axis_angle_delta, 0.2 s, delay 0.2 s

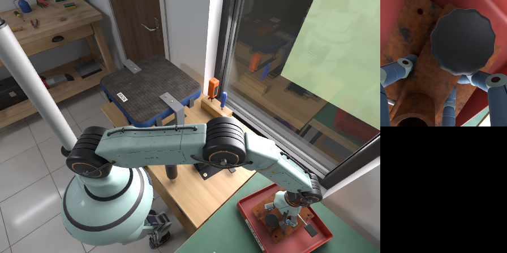R 430 -468 55, -3 1 -100, 17 99 0, 45, tips 0 -47 147, 12 19 142, -13 19 142. Base. Camera 11 -409 916, 40 47 -79, 76 -65 0

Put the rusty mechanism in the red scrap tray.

position: -0.7 0.7 0.3; rotation: -0.14 0.26 -0.95 4.7; gripper: 3.0; thumb: 0.0 2.8 -0.7; index: -0.4 -1.4 -0.5; middle: 0.5 -1.4 -0.5
